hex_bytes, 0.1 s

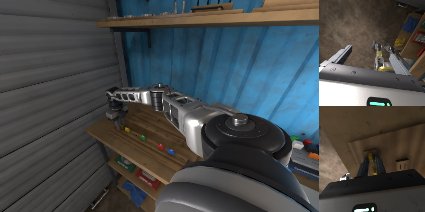R -229 468 528, 0 100 0, 53 0 85, 21. L -413 153 -186, 0 100 0, 53 0 85, 110. Base. Head -58 32. Camera 507, 0 53 85, 100 0 0

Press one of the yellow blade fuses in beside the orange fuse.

800800800800800800FFF800800800800800800000800800800800800
